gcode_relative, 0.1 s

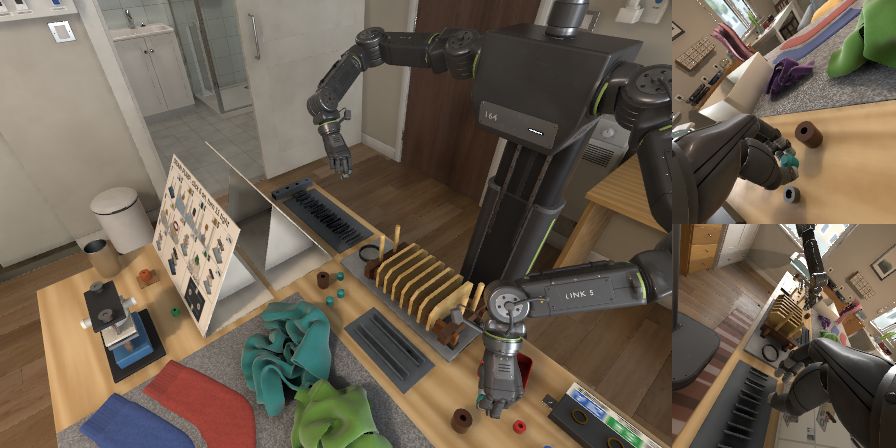R 371 -328 186, 0 0 -100, 21 98 0, 20, tips 12 23 105, 20 55 106, 6 56 105, -8 34 56, -18 33 50. L 533 301 50, 2 0 -100, -71 -71 -1, 11, tips 12 -26 104, 20 -49 106, 5 -51 105, -9 -34 53, -18 -33 48. Base. Camera 917 368 734, -46 -61 -65, -79 61 -2

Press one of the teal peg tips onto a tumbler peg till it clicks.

T1 G91 G1 X0.0 Y0.0 Z0.0 A0.0 B0.0 C0.0 S20.2
T2 G91 G1 X-9.8 Y-13.0 Z12.9 A0.0 B-0.2 C-3.4 S0.0
T2 M100 (thumb) 0.0 -0.9 -1.0
T2 M100 (index) 0.0 0.1 -1.0
T2 M100 (middle) 0.0 1.1 -1.1
